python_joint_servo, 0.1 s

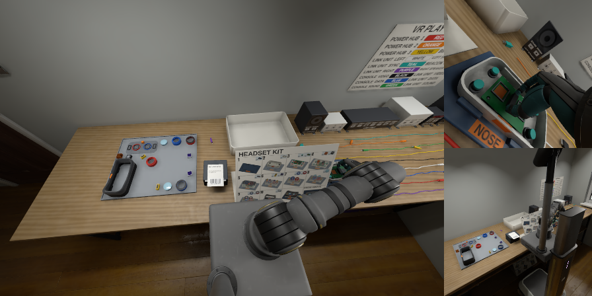R joints 73 70 -1 55 46 54 -103, 316 -495 819, 0 0 -100, 100 3 0, 14, tips 13 21 105, 13 58 105, 6 38 52. Torso joints 575. Base. Head -5 55. Camera 11 151 1537, 57 -5 -82, -9 -100 0
arm.servo_j([1.278, 1.215, -0.010, 0.962, 0.809, 0.950, -1.794])
arm.gripper.move(0.014)
arm.move_thumb(0.013, 0.021, 0.105)
arm.move_index(0.013, 0.058, 0.105)
arm.move_middle(0.006, 0.038, 0.052)
torso.move(0.575)
base.move(0.000, 0.000, 0.000)
head.move(-0.089, 0.960)

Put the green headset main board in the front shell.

arm.servo_j([1.279, 1.224, -0.007, 0.961, 0.811, 0.943, -1.799])
arm.gripper.move(0.000)
arm.move_thumb(0.014, 0.038, 0.099)
arm.move_index(0.015, 0.042, 0.100)
